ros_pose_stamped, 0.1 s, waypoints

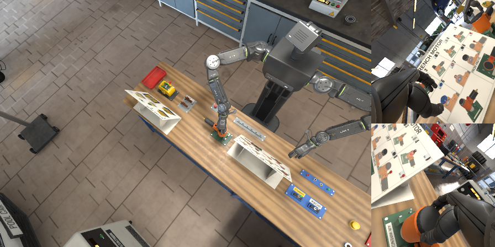R 534 -123 171, -1 0 -100, 86 50 -1, 52, tips 11 6 105, 20 71 106, 5 71 105, -8 34 48, -18 34 44. L 414 340 217, 34 0 -94, -87 38 -31, 34, tips 12 -16 104, 20 -62 106, 6 -62 105, -9 -34 55, -18 -33 50. Base. Camera 967 95 1548, -20 -31 -93, -65 76 -12
right_pose: {position: {x: 0.5338, y: -0.1231, z: 0.1710}, orientation: {x: -0.499, y: -0.867, z: 0.003, w: 0.005}}
right_gripper: {position: 0.0523}
right_thumb: {thumb_x: 0.0108, thumb_y: 0.0063, thumb_z: 0.1048}
right_index: {index_x: 0.0197, index_y: 0.0711, index_z: 0.1055}
right_middle: {middle_x: 0.0048, middle_y: 0.0714, middle_z: 0.1047}
right_ring: {ring_x: -0.0081, ring_y: 0.0339, ring_z: 0.0480}
right_little: {little_x: -0.0179, little_y: 0.0339, little_z: 0.0435}
left_pose: {position: {x: 0.4143, y: 0.3405, z: 0.2172}, orientation: {x: -0.550, y: 0.818, z: -0.094, w: 0.143}}
left_gripper: {position: 0.0336}
left_thumb: {thumb_x: 0.0121, thumb_y: -0.0162, thumb_z: 0.1040}
left_index: {index_x: 0.0197, index_y: -0.0625, index_z: 0.1058}
left_middle: {middle_x: 0.0057, middle_y: -0.0622, middle_z: 0.1051}
left_ring: {ring_x: -0.0087, ring_y: -0.0340, ring_z: 0.0552}
left_little: {little_x: -0.0177, little_y: -0.0329, little_z: 0.0499}
base: {forward: 0.0000, left: 0.0000, turn_left: 0.000}

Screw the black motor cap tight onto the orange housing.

right_pose: {position: {x: 0.5339, y: -0.1240, z: 0.1703}, orientation: {x: -0.725, y: -0.689, z: 0.001, w: 0.002}}
right_gripper: {position: 0.0375}
right_thumb: {thumb_x: 0.0170, thumb_y: 0.0311, thumb_z: 0.1006}
right_index: {index_x: 0.0192, index_y: 0.0570, index_z: 0.1035}
right_middle: {middle_x: 0.0049, middle_y: 0.0568, middle_z: 0.1021}
right_ring: {ring_x: -0.0082, ring_y: 0.0342, ring_z: 0.0475}
right_little: {little_x: -0.0177, little_y: 0.0342, little_z: 0.0433}
left_pose: {position: {x: 0.4139, y: 0.3417, z: 0.2170}, orientation: {x: -0.550, y: 0.817, z: -0.095, w: 0.143}}
left_gripper: {position: 0.0343}
left_thumb: {thumb_x: 0.0120, thumb_y: -0.0160, thumb_z: 0.1040}
left_ring: {ring_x: -0.0087, ring_y: -0.0340, ring_z: 0.0551}
left_little: {little_x: -0.0173, little_y: -0.0329, little_z: 0.0501}
base: {forward: -0.0003, left: 0.0001, turn_left: 0.001}
